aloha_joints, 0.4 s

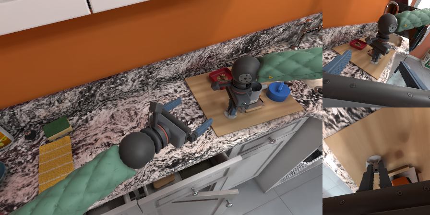R joints 15 121 -18 128 -67 72 -24, 489 -541 945, 0 0 -100, 76 -65 0, 13. L joints 100 19 -86 118 -102 14 27, 532 -324 1111, -7 -98 -18, -100 6 5, 110. Torso joints 485. Camera 331 -14 1584, 46 -43 -77, -73 -68 -6
[1.741, 0.327, -1.495, 2.055, -1.789, 0.240, 0.476, 1.00, 0.265, 2.104, -0.313, 2.242, -1.167, 1.251, -0.415, 0.12, 0.485]

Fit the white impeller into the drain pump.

[1.742, 0.330, -1.493, 2.059, -1.791, 0.241, 0.479, 1.00, 0.308, 2.174, -0.256, 2.201, -1.054, 1.321, -0.330, 0.00, 0.485]
